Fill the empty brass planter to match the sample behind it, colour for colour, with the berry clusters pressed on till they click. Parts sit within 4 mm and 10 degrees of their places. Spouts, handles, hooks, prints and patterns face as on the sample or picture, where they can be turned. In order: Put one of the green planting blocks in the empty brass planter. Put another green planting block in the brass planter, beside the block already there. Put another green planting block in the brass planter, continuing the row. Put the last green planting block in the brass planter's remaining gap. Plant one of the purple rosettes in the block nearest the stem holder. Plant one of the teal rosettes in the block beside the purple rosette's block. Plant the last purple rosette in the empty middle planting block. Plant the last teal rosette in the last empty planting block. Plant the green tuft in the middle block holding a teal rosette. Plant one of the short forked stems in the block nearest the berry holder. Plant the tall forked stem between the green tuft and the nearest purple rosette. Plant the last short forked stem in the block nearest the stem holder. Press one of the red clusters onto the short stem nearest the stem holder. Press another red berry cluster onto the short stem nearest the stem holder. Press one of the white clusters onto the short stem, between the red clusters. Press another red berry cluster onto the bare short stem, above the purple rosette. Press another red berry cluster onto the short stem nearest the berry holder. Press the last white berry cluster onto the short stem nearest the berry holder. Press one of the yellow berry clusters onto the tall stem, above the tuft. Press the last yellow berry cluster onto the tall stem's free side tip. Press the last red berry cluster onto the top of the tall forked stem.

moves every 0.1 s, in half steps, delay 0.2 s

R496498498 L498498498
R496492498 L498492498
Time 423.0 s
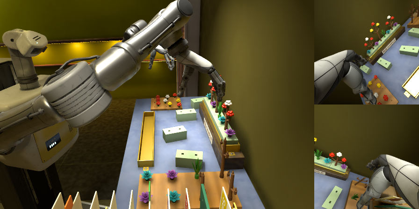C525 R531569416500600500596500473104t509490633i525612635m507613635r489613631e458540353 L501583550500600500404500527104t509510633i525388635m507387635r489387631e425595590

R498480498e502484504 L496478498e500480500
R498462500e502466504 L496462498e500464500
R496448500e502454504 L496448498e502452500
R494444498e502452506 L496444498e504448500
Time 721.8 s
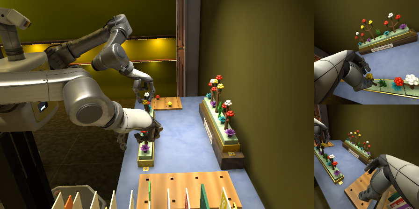C525 R482589384494594533592492539068t512509634i526593636m507593635r489543571e378530335 L482597476500600499413499450025t515470634i526429635m507429635r489457571e451528551

Lt500500501i500501500m500501500
Lt500501500
Lt500493498i500504499m500504499r500499499
Lt500499500i500501500m500501500r500499500
Lt500497500i500501500m500501500
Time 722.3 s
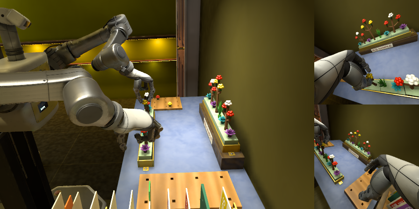C525 R482589385494594533592492539068t512509634i526593636m507593635r489543571e378530335 L482597476500600499413499450018t516467634i526432635m507432635r489457571e451528551

Lt500493498i499503499m500503499r500500497
Lt500502500i500499500m500499500r500501501
Lt499504501m500499501
Lt499506502m500498501r500500502
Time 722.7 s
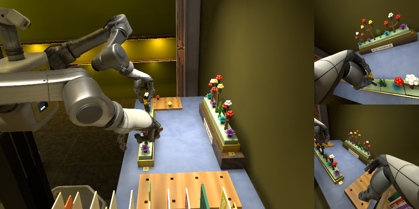C525 R482589384494594533592492539068t512509634i526593636m507593635r489543571e378530335 L482597476500600499413499450010t517461633i525435635m507435634r489456570e451528551

Lt500502501
hold
Lt500498500m500502500
Lt501495500i500504500m500505500
Lt501495500
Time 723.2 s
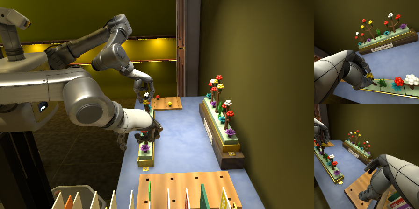C525 R482589384494594533592492539068t512509634i526593636m507593635r489543571e378530335 L482597476500600499413499450017t516466634i525433635m507433635r489457571e451528551

Lt501495500i500504500m500505500
Lt500499500i500504500m500501500
Li500504500
Lt500497499i500500499m500502499
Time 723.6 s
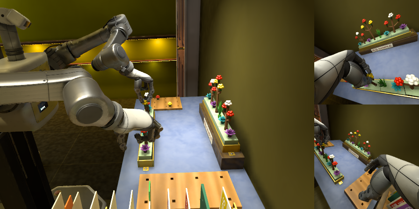C525 R482589384494594533592492539068t512509634i526593636m507593635r489543571e378530335 L482597476500600499413500450009t516462635i526437635m507437636r489457571e451528551

Lt501492498i499501499m500504498r500500498
Lt501493498r500500497
L498504502500504500500m500503499r500500497
L498508502500506500500t500495499r500500497
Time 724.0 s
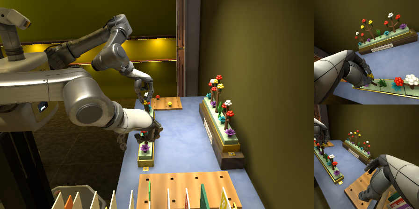C525 R482589384494594533592492539068t512509634i526593636m507593635r489543571e378530335 L482597476500600499413499450008t517462635i525438635m507438635r489456570e451528551

L498516502t500495499r500499497
L498522502500502500500t500495499
L498526502t500494498
L498530504t501493498m500503499r500500499
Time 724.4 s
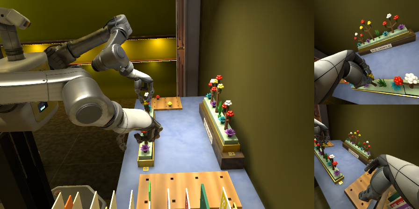C525 R481589384494594533592492539068t512509634i526593636m507593635r489543571e378529335 L482598476500600499412500453008t516462635i525438635m507438635r489456567e451528552

Lt501493498
hold
hold
L498520506t501490498i500502500m500504500
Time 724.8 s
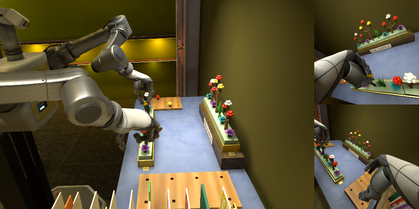C525 R481589384494594533592492539068t512509634i526593636m507593635r489543571e378529336 L482598476501600499412501453008t516462634i525439635m507438634r489456565e452529552

L498510506t501490498r500500501
L498500506t501491498r500500502
L498494506t501493498m500503499r500500501
Lt500498499i500501499m500501499r500500499
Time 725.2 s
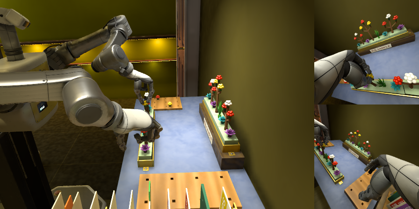C525 R482589385494594533592492539068t512509634i526593636m507593635r489543571e379529336 L482598476500600500412500453008t517461635i525438635m507438635r489456566e451529552

Lt500501500i500500499m500500499
Lt500502500i500499500m500499499
hold
L498498502t500502500i500498500m500499500
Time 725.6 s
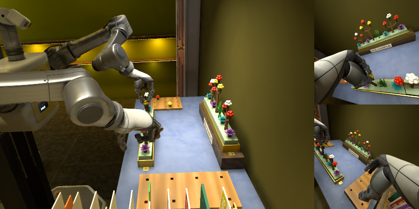C525 R482589385494594533592492539068t512509634i526593636m507593635r489543571e378530335 L482597477500600500412500453009t516462634i526438635m507437635r489456565e451528552

Lt499503500i500497500m500497500
Lt499505500i500494500m500494500r500500502
Lm500495501r500501504
Lr500501505
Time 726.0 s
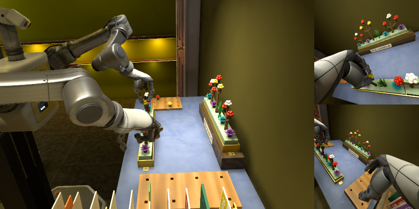C525 R482589385494594533592492539068t512509634i526593636m507593635r489543571e378530335 L482597477500600500412500453015t516465634i526435635m507434634r489456565e451528552

hold
Lr500500502
hold
hold
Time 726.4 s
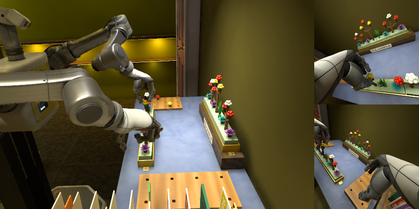C525 R482589384494594533592492539068t512509634i526593636m507593635r489543571e378530335 L482597477500600500412500453022t515468634i526431635m507430635r489457570e451528552

L498494502
L498486504
L498476506500502500500
L502468512500504500500t500501500i500498500m500499500e490482514
L510462536500512500500t499505500i500495500m500495500e484482544
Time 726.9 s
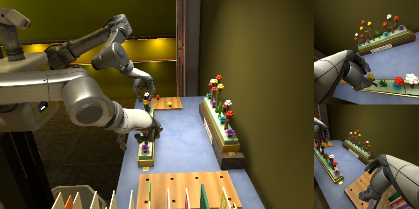C525 R482589384494594533592492539068t512509634i526593636m507593635r489543571e378530335 L482595477500600500411500453022t515468634i526431635m507430635r489457571e451527553

L520464562500520500500t499507500i500493500m500493500e478490576
L530484584498526500500e476508600
L534506596498530500500
L536526600500532498500
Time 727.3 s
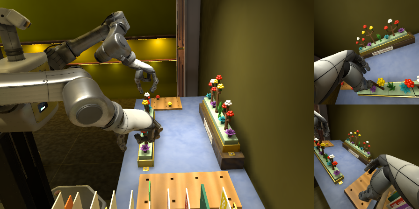C525 R481589384494594533592492539068t512509634i526593636m507593635r489543571e378530335 L487589488500600500406499465035t514475634i526424635m507424635r489457571e446525567

L536540598500532498500
L534548594500530500500
L532554592500530500500e460546586
L530558590500530498500e456542580
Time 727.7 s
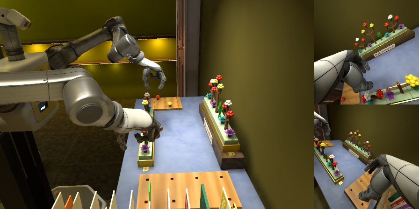C525 R482589385494594533592492539068t512509634i526593636m507593635r489543571e378530335 L494595506500600500401500485036t514475634i526423635m507423635r489457571e441531585

L530560588498532498500
L532560588498532500500
L532564588500530500500
L532564586500530498500
